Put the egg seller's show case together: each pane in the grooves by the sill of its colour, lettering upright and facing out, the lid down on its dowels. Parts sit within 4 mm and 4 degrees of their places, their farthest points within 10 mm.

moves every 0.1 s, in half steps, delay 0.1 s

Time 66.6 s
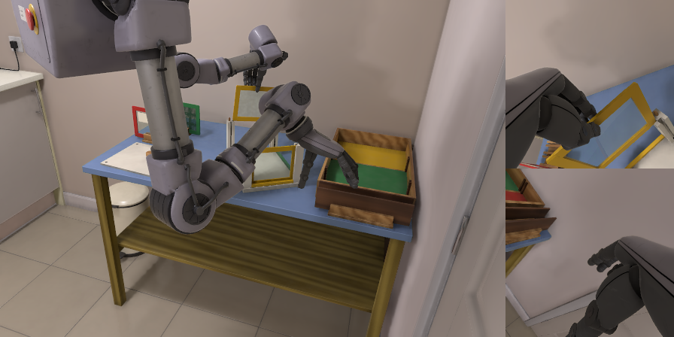C527 R549616451511598483599489502096t515488623i526605624m505606625r484606622l460602603e473596394 L510603600495600506507506400000t515459624i521445626m505447625r489450621l471450609e452570521

hold
L498502500500500498500
hold
hold
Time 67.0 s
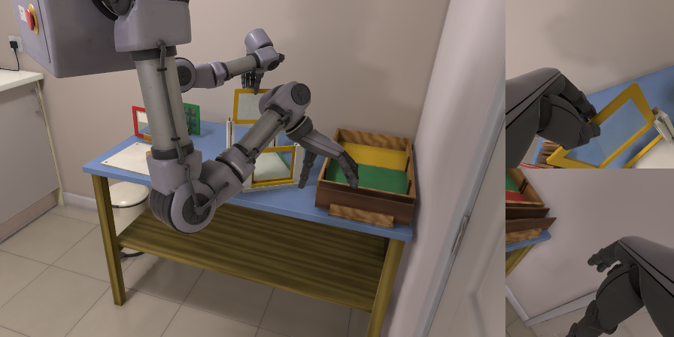C527 R549616451511598483599489502096t515488623i526605624m505606625r484606622l460602603e473596394 L509604600497600506508507400000t515459624i521445626m505447625r489450621l471450609e451572520

L494516498500500496500
L488534497503500490500
L490550497
L496560500
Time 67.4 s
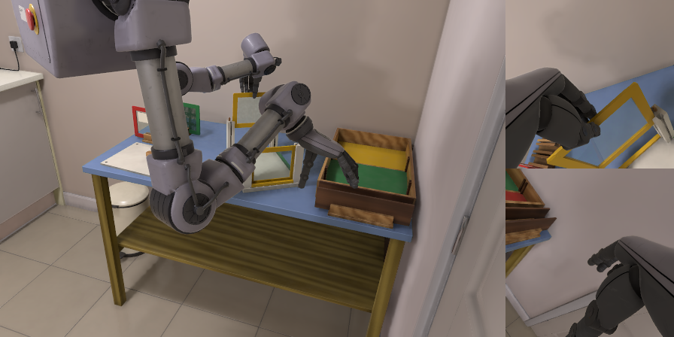C527 R549616451511598483599489502096t515488623i526605624m505606625r484606622l460602603e473596394 L508611599501600507508507401000t515459624i521445626m505447625r489450621l471450609e447575518

L500566502
L500568502
L500566500
L500562500
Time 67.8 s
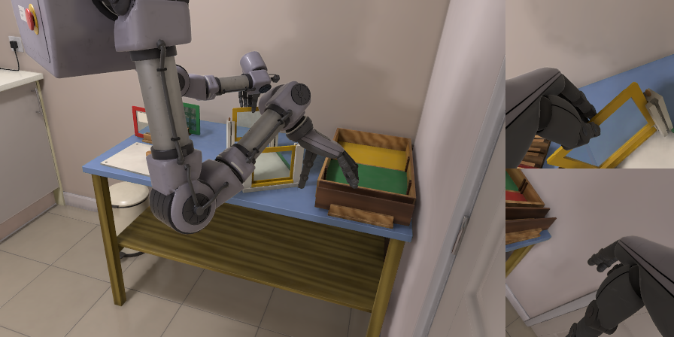C527 R549616451511598483599489502096t515488623i526605624m505606625r484606622l460602603e473596394 L508626599501600507508507401000t515459624i521445626m505447625r489450621l471450609e446576519

L500550500
L500538500t503473487i498519491m500506497r500504498
L500524500t501490497i499507498m500502499r500501499
L500514500t500501500i500499500m500499500r500499500
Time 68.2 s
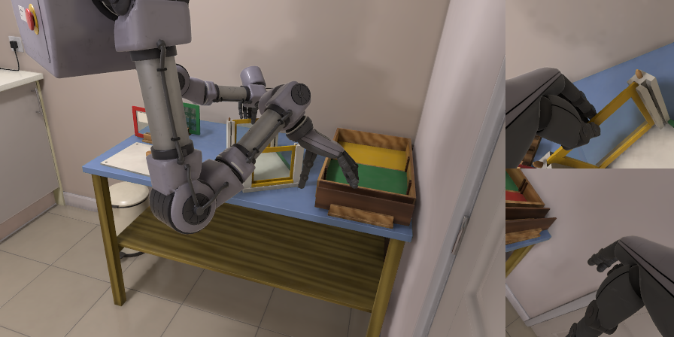C527 R549616451511598483599489502096t515488623i526605624m505606625r484606622l460602603e473596394 L507635599501600507508507401000t515460624i521445626m505447625r489450621l471450609e446576520

L500508500l500499500
Lm500499500r500499500l500498500
L500502500t500500499i500499500m500499500r500499500
L500502500t500502500i500497500m500497500r500497500l499496500
Lt500506500i501493499m500494500r499492500l498492500
